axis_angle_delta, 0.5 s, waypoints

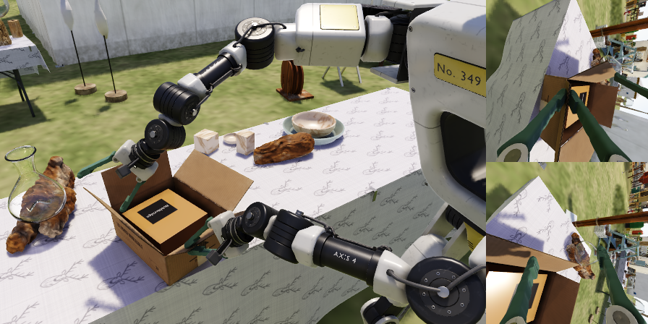R 854 -371 302, 69 -27 -67, 61 -28 74, 124. L 661 -203 190, 57 -55 -61, 28 -57 77, 2. Camera 750 484 856, -27 -81 -52, -95 32 -1

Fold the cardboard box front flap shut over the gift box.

right position: 5.5 2.4 -1.9; rotation: -0.68 0.27 0.68 1.9
left gripper: 0.0
